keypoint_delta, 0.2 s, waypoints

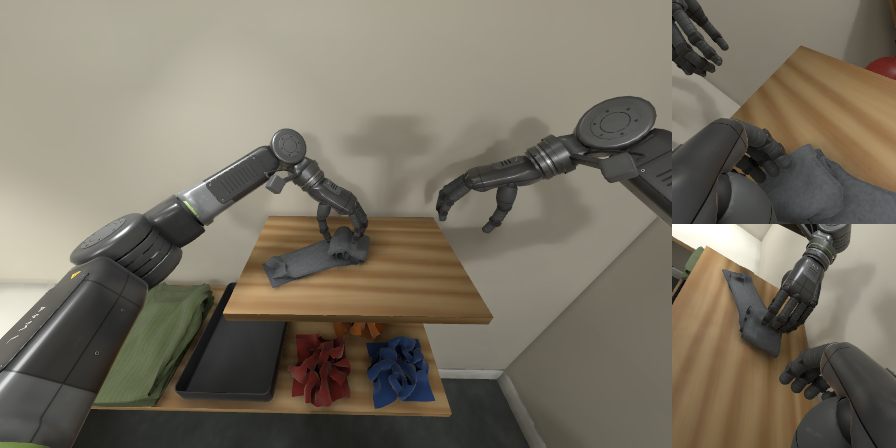R 259 255 369, -13 99 5, -93 -14 34, 70, tips 14 4 124, 21 89 125, 4 89 126, -13 89 122, -27 89 109. L 12 329 412, 7 100 -1, -97 8 23, 50, tips 15 -14 124, 21 -79 125, 4 -79 125, -12 -79 122, -28 -81 110. Base. Head 0 35. Camera 707, 0 58 81, 100 0 0

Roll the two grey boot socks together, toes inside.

R500500500504501498496499501t500500500i500500500m500500500r500500500l499502499 L501511500503499498494501501t500499500i500501500m500500500r500500500l500500500 B500500500
